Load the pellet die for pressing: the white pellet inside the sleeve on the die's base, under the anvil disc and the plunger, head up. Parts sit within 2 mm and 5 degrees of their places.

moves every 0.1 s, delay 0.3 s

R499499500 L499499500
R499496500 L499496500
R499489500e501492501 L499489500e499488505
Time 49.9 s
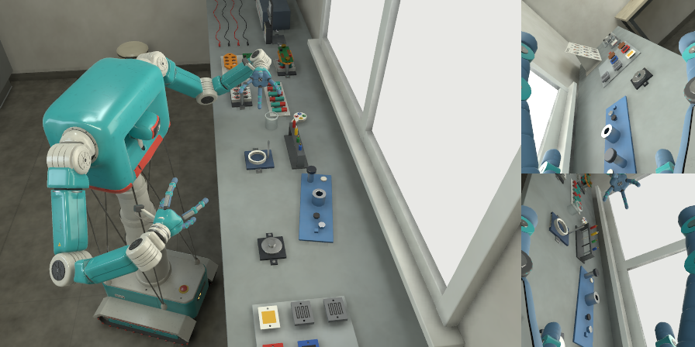C543 R445736477535507593589468469126t500427623i572500623m500572623r428500623e364768442 L500733618499507400400497501126t500573623i573500623m500427623r427500623e440768674

R499481500e501484502 L499480500e498477508
R499475501e502479501 L499475501e498473508
R499474501e502479500 L499475501e499475506
R500477500e501480500 L500477500e499476504
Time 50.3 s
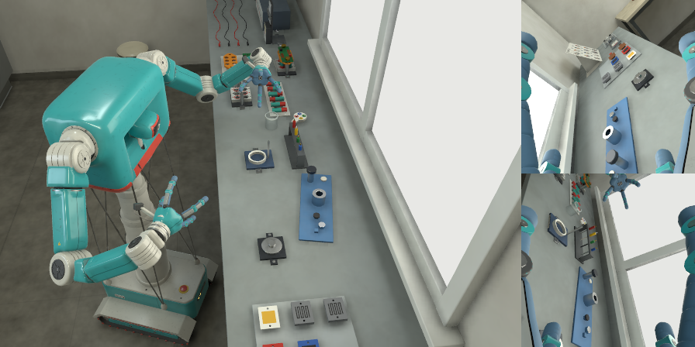C543 R445733477535507593589468469126t500427623i572500623m500572623r428500623e365767442 L500730618499508400400497501126t500573623i573500623m500427623r427500623e440766675

R500480500e500481501 L500479500e499477504
R499484500e499483503 L499484500e497480503
R499491500e499490503 L499492500e496487502
hold
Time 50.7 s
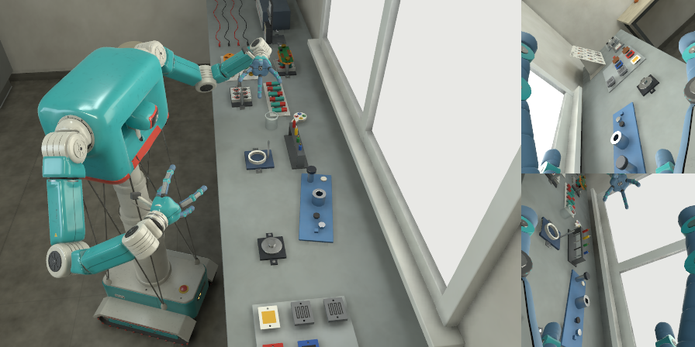C543 R445723477535507593589468469126t500427623i572500623m500572623r428500623e365757442 L500720618499508400400497501126t500573623i573500623m500427623r427500623e440755677

hold
hold
hold
hold
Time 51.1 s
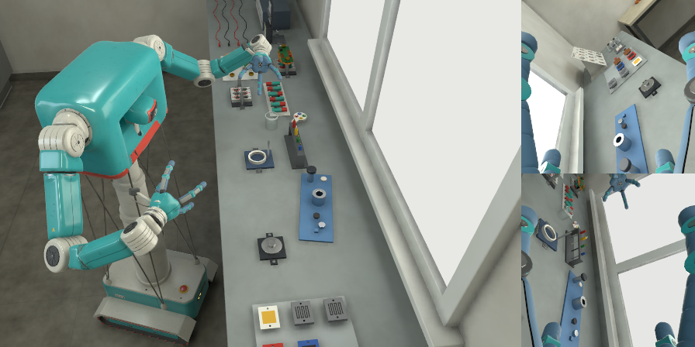C543 R444720477535507593589468469126t500427623i572500623m500572623r428500623e365753443 L500717618499508400400497501126t500573623i573500623m500427623r427500623e438749678

B498500493
B495500479
L498498500 B492500462
R496498500 B489499448
R498499499 L499498499 B487498437
